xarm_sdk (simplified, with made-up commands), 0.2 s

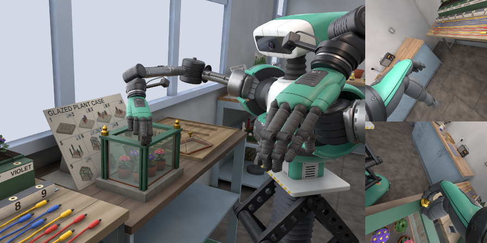R 482 -77 207, -1 -2 -100, -11 99 -2, 17, tips 14 31 123, 24 63 125, 6 62 124, -9 40 63, -21 39 56. L 300 484 372, 0 1 -100, -91 -42 0, 96, tips 15 12 123, 21 -106 124, 4 -106 125, -13 -107 122, -28 -104 102. Base. Camera 562 937 550, -19 -95 -26, -98 18 5
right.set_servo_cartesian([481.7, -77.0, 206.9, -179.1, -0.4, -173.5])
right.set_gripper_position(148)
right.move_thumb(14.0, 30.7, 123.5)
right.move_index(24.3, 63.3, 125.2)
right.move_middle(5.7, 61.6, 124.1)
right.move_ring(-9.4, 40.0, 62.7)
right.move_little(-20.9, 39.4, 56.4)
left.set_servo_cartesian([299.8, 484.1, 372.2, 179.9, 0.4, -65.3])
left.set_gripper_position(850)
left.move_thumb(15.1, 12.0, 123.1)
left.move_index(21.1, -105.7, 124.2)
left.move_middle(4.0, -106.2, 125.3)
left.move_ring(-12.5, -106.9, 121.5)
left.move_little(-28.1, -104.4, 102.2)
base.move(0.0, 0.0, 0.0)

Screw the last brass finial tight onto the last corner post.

right.set_servo_cartesian([480.6, -76.1, 208.6, -179.2, 0.1, -201.5])
right.set_gripper_position(18)
right.move_thumb(17.3, 47.5, 118.8)
right.move_index(21.9, 52.1, 122.3)
right.move_middle(5.8, 53.6, 122.1)
right.move_ring(-9.4, 40.0, 60.4)
right.move_little(-20.9, 39.3, 55.2)
left.set_servo_cartesian([299.4, 484.8, 372.2, 180.0, 0.4, -65.3])
base.move(-0.2, -0.1, 0.0)
